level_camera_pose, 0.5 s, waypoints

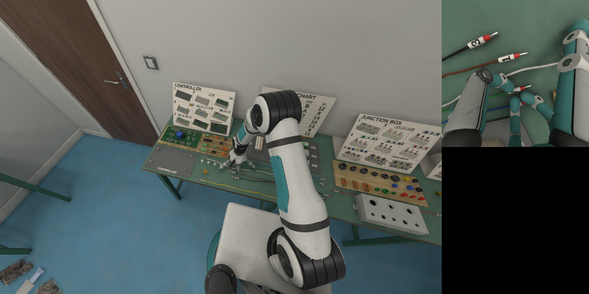R 102 910 472, 0 100 1, -4 -1 100, 17, tips 0 -17 133, 112 -36 130, 10 14 133, -9 12 131, -112 -36 130. Base. Camera 1760, 0 83 55, 100 0 0
R525727368500600501496499600017t500500500i500500500m500500500r500500500l500500500 B500500500

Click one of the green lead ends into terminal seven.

R525728368500600500496500600008t500506500i501499499m497495499r502498502l499500499 B500501500
